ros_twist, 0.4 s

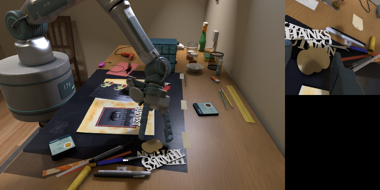R 618 -363 789, -10 -79 -60, -97 -5 23, 72. Camera 673 -792 1196, -12 85 -51, 99 14 0

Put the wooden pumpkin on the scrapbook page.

twist: {linear: {x: -0.003, y: -0.040, z: -0.007}, angular: {x: 0.02, y: -0.30, z: 0.04}}
gripper: {position: 0.080}
